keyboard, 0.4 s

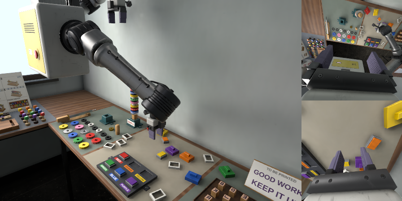R 38 513 903, 0 100 0, 72 0 70, 46. L -185 -55 1132, 0 100 0, 69 0 -73, 94. Base. Camera 583, 1 34 94, 100 -2 0

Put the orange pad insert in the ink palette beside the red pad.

R> d31 f6 w25 e17
